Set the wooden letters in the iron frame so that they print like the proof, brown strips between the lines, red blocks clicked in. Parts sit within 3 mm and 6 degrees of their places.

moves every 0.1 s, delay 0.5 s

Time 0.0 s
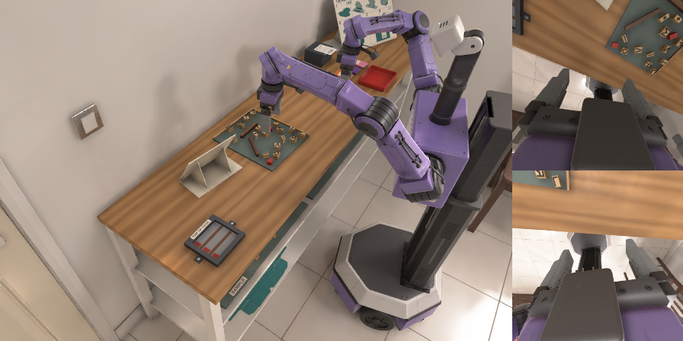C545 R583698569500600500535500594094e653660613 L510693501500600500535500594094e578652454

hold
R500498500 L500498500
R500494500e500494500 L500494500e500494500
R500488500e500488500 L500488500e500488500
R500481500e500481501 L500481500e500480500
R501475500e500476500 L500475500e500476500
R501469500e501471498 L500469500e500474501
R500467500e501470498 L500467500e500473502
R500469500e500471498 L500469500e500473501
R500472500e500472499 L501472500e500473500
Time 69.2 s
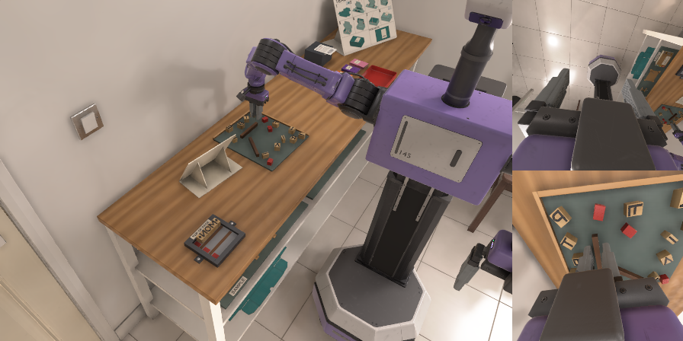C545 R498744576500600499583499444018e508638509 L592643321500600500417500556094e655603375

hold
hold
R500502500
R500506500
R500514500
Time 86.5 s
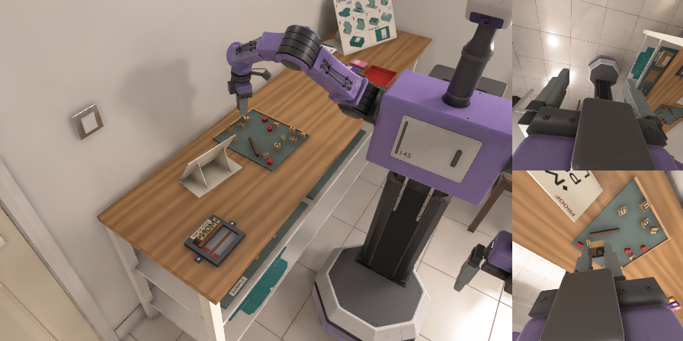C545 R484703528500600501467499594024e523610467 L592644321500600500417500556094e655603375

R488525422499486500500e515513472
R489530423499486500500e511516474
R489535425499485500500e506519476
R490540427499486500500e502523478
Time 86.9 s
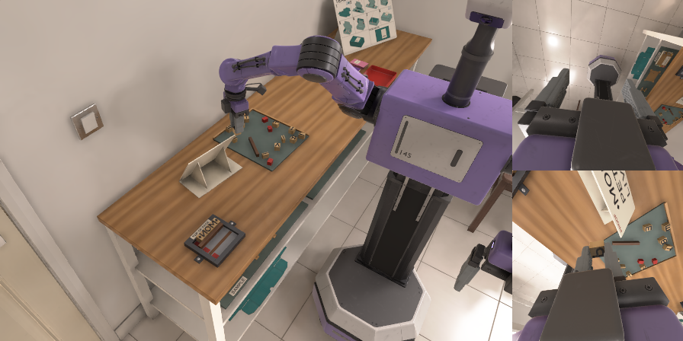C545 R481703501500600501452499588024e534609452 L592643321500600500417500556094e655603375

R490543428499486500500e499526479
R490547431499486500500e496530480
R490550434499486501500e493534481
R492554443499488501500e490537484
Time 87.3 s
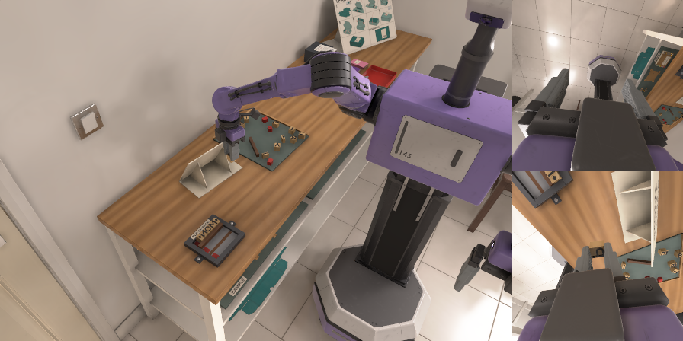C545 R477711475500600501438499579024e540613441 L592643321500600500417500556094e655603375

R493554453499490501500e488538487
R496542468499493500500
R497526481
R498512491499498500500
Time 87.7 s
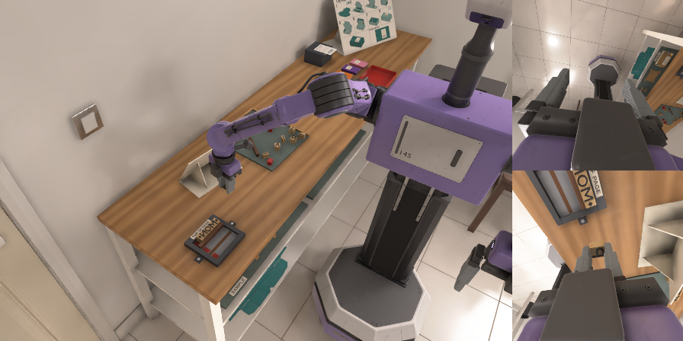C545 R474726452500600501426500567024e540621434 L592643321500600500417500556094e655603375

hold
hold
hold
hold
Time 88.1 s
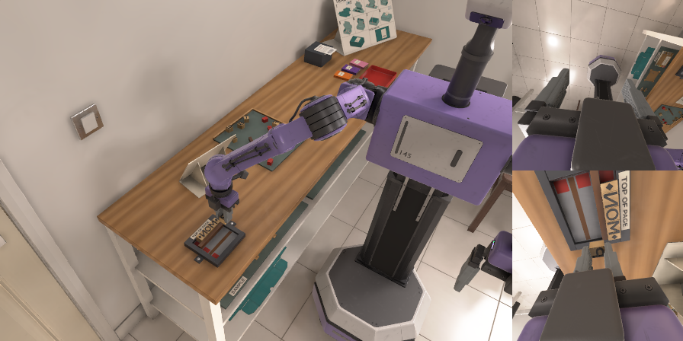C545 R472742438500600501419500559024e537633429 L592644321500600500417500556094e655603375

R500503500
R500506500
R500511500
R500514500
R500516500
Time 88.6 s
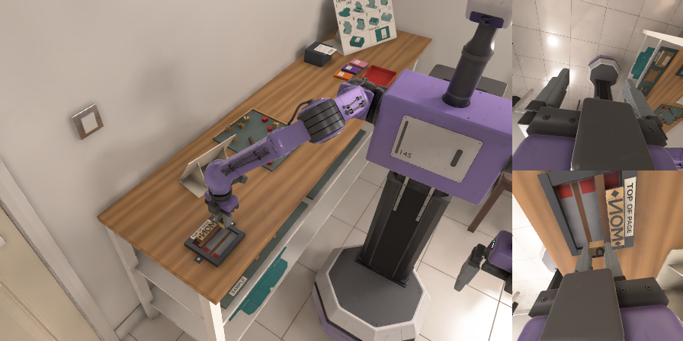C545 R471744436500600500418500558024e536635429 L593644321500600500417500556094e655603375

R500516500
R500512500
R500508501500500501500
R500504502
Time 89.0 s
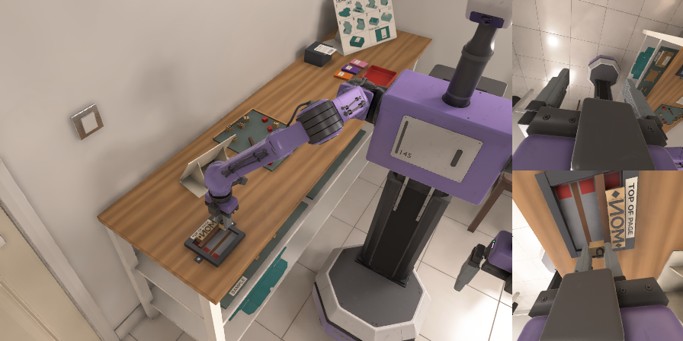C545 R471746436500600500418500558024e535636429 L593643321500600500417500556094e655603375

R500502503
R500500503
R500500503
hold
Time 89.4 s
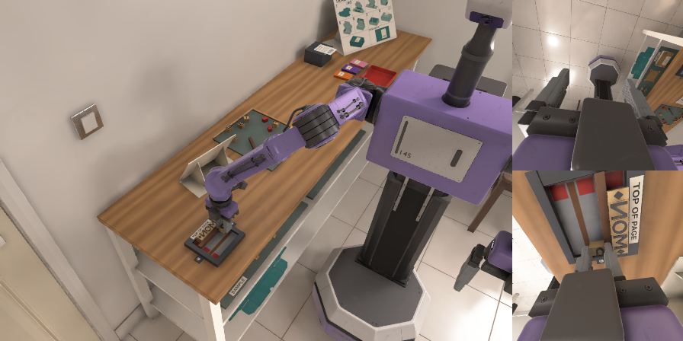C545 R471751436500600500418500558024e533640429 L592644321500600500417500556094e655603375

hold
R500500500500500500510
R500500499500500500503
hold
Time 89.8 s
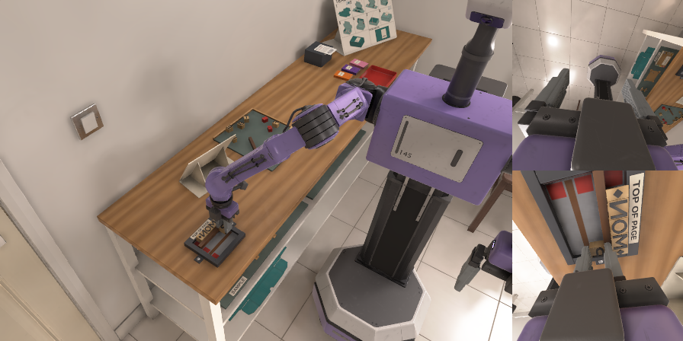C545 R471752437500600500418500558024e533640429 L593644321500600500417500556094e655603375

hold
R500496500
R500489500e506495498
R501476501e510487498
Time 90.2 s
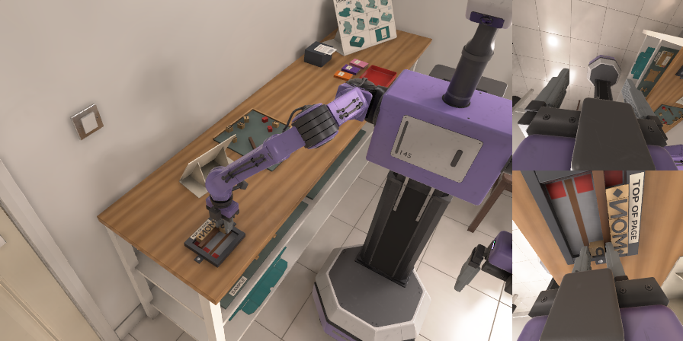C545 R472752437500600500418500558034e533640429 L593644321500600500417500556094e655603375

R501464503500501500500
R500457510500505500500
R499454521500509500504
R499452534500515500500e508470511
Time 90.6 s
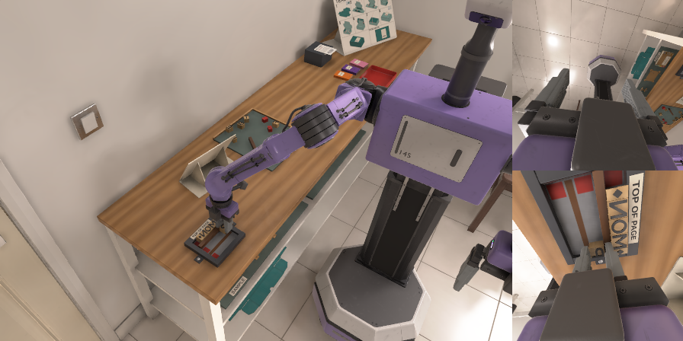C545 R471751437500600500418500558027e533640429 L592644321500600500417500556094e655603375

R499449546500520499500e506470514
R499448556500524499500
R499449563500526499500
R499452567500526500500
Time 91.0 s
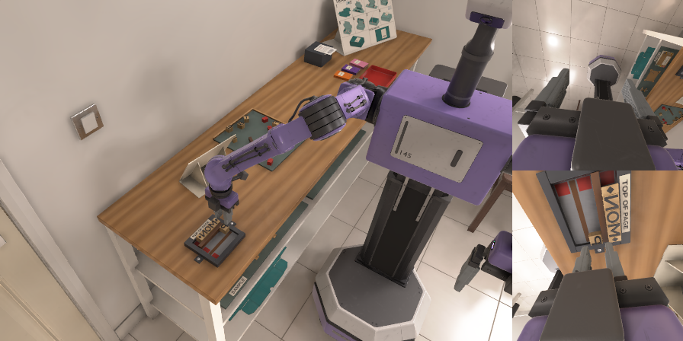C545 R471740439499600500420500560027e536634429 L593644321500600500417500556094e655603375

R499457571501526500500e493479523
R498462574501526499500e488484524
R498468577501526499500e483489526
R498476579500526499500e477493530
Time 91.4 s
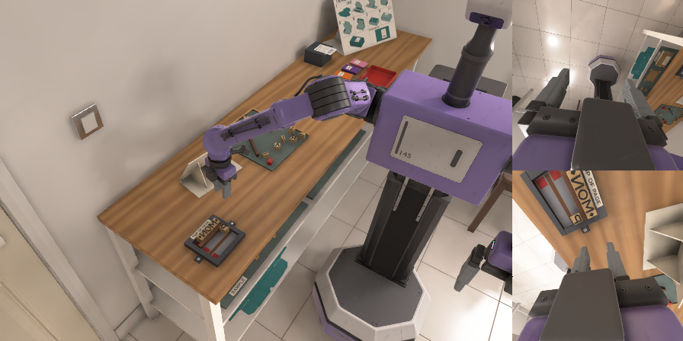C545 R471723454500600500436500577031e538623434 L592644321500600500417500556094e655603375

R498484581500526500500e473497534
R498494583500526500500e468502537
R498503583501526500500
R498513582501526500500
